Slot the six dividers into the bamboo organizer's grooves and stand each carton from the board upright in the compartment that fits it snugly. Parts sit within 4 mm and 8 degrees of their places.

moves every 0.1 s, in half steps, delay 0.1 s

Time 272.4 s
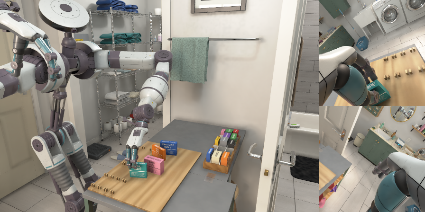C517 R413526416501600500595499469119t521486652i530630654m506630655e316558415 L468648496497599486514514598020t522462653i534421655m509422655e505544625

Lt500501500i500505500m500505500
Lt500499500i500501500m500501500
Lt500492498i499502499m500502498
Lt501484495i499504498m500505497
Lt502481494i499508497m500508496
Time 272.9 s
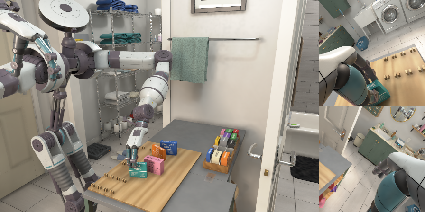C517 R413526416501600500595499469119t521486652i530630654m506630655e316558415 L468648496497599486514514598015t522460653i533425655m509425654e505544625

hold
L500492500t501484495
L500476500
L500452500
L500428500e498426499
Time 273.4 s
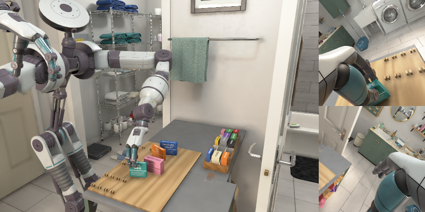C517 R413526416501600500595499469119t521486652i530630654m506630655e316558415 L468643496497599486514514598014t522459653i534425654m510425654e506540625

L512416508500498500500e496408507
L533416522500494500500e491404525
L558434539500488500500e491422547
L579454551500482500500e490448566
L591480563502478501500
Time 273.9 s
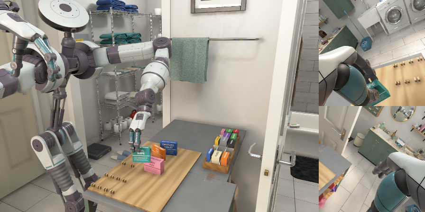C517 R412526416501600500595499469119t521486652i530630654m506630655e315558415 L478625503498599485506515599014t522459653i534425654m510425654e504521634

L596490564501476498500
L595498562501474498500
L593502561501472498500
L593498561501470496500e488520572
L592500563501468496500
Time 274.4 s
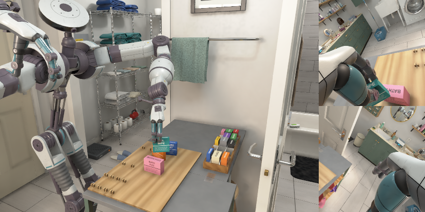C517 R413526416501600500595499469119t521486652i530630654m506630655e315558415 L503624519503599486483515597014t522459653i534425654m510425654e501523655

L593500561501468498500
L595500562501466498500
L595498562503466497500e486518552
L595500562503466497500e486514544
L593500561501466496500e487514540
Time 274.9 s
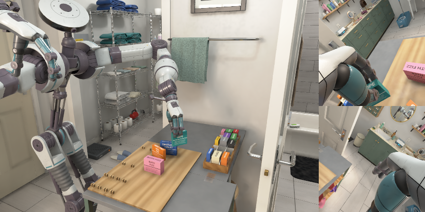C517 R413526416501600500595499469119t521486652i530630654m506630655e315558415 L527624535508599489456514589014t522459653i534425654m510425654e497528670

L593500561501466496500
L593502561503466497500
L595498560501466496500
L593500561501468496500e493506519
L593502561503470497500
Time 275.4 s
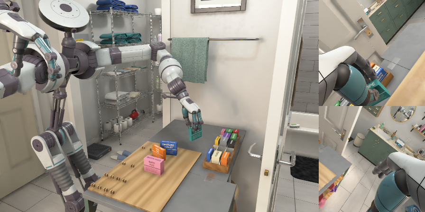C517 R413526416501600500595499469119t521486652i530630654m506630655e316558415 L551624551512599492432514572014t522459653i534425654m510425654e495532677

L595498560503470497500
L595500560502470499500
L595502562502472499500e500502500
L593502561502476499500e501500496
L588502556501478496500e502502492
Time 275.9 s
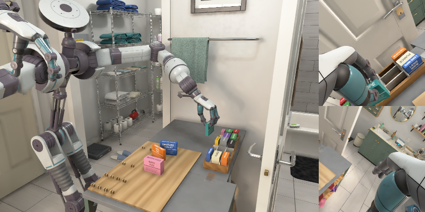C517 R413526416501600500595499469119t521486652i530630654m506630655e316558415 L575624567514599498416513553014t522459653i534425654m510425654e494532678

L579508551501482498500e505506491
L562512540501486498500
L539518525
L518512511
L505506504
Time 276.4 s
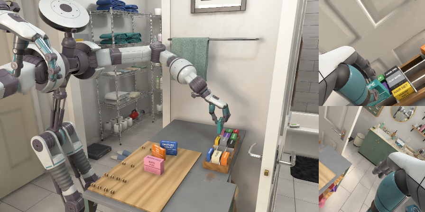C517 R413526416501600500595499469119t521486652i530630654m506630655e316558415 L589627576515599499411514544014t522459653i534425654m510425654e495534676

L500502500
hold
Lt502483495m499508497
hold
hold
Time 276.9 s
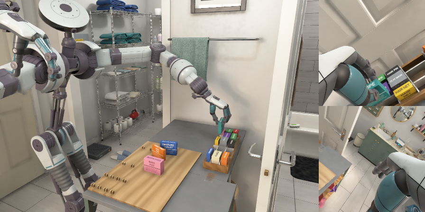C517 R413526416501600500595499469119t521486652i530630654m506630655e316558415 L589627576515599499412514545014t522459653i534425654m509425654e495535676

L500502500502500501500
L500506500504500501500
L498514499505498504500
L498526499505498504500
L501534498
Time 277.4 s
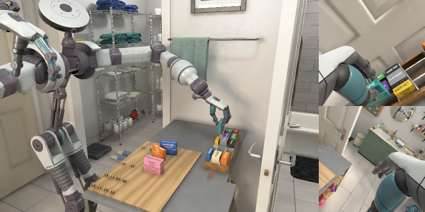C517 R413526416501600500595499469119t521486652i530630654m506630655e316558415 L589631576513599503411511544014t522459653i534425654m509425654e496535674

L502538499e506516487
L502534501e503514490
L499528502e502512494
L498520499
L497512495
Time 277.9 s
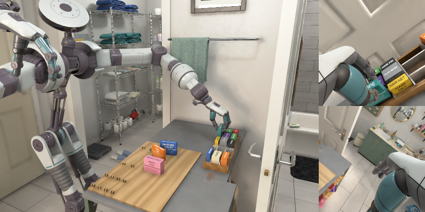C517 R413526416501600500595499469119t521486652i530630654m506630655e315558415 L589639576513599503411511544014t522459653i534425654m509425654e497539672

L498504493
L500504494
L503506497
L504510499498500501500
L505514504495500503500
